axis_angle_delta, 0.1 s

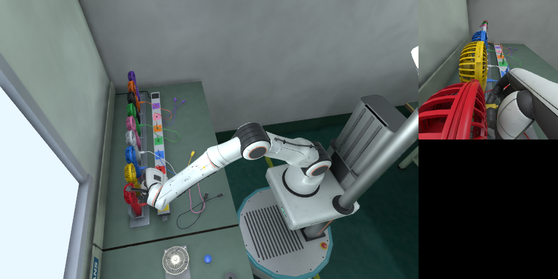R 791 -185 61, 50 -21 -84, -35 -94 3, 0, tips 19 56 151, 26 81 157, 9 64 89, -15 61 80, -32 60 72. Base. Camera 615 476 1137, -15 -62 -77, -97 25 -1

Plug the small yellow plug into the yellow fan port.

position: 0.7 0.3 -0.1; rotation: -0.05 -0.32 0.94 0.1; gripper: 0.1; thumb: 0.9 2.3 -1.1; index: 0.5 -2.6 -1.6; middle: 0.0 0.0 0.0; ring: 0.1 0.0 0.0; little: 0.1 0.0 0.0
base: 0.0 0.0 0.0
